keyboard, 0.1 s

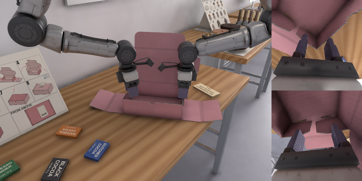R 197 462 806, 0 100 0, 19 0 98, 72. L -23 441 777, 12 99 7, 29 4 -96, 46. Base. Camera 1351, -1 49 87, 100 1 0

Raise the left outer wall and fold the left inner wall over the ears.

L> a15 w6 q4 j1 z40
